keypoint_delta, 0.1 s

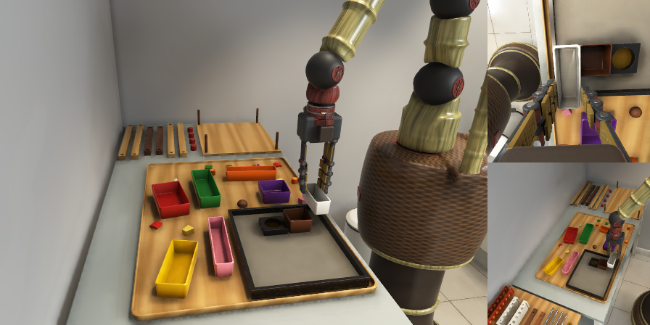R 183 412 840, 1 100 0, -98 1 -19, 37. Base. Camera 1379, 1 39 92, 100 -3 0

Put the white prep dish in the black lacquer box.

R500513501495500498506499500 B500500500
